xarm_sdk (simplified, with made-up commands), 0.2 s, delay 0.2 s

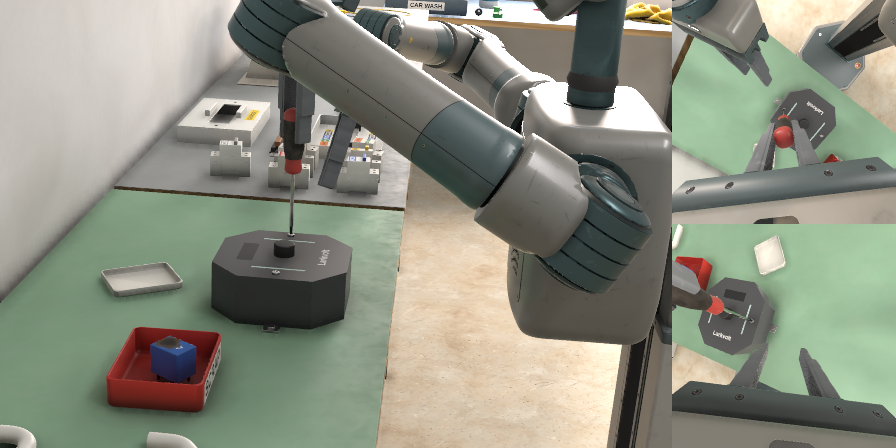R 417 -294 975, 24 33 -91, 15 -94 -31, 58. L 460 -179 1085, 0 0 -100, -68 73 0, 28. Base. Camera 277 1380 1512, 7 -94 -34, -99 -9 5
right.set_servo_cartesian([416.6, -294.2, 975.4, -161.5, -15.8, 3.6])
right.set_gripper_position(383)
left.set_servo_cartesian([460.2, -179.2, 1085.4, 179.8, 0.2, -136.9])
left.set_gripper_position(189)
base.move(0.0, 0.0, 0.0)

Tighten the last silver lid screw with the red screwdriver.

right.set_servo_cartesian([416.8, -294.3, 975.3, -161.5, -15.8, 3.6])
left.set_servo_cartesian([459.5, -177.9, 1083.5, 180.2, -0.2, -199.6])
left.set_gripper_position(1)
base.move(-0.1, 0.2, 0.0)
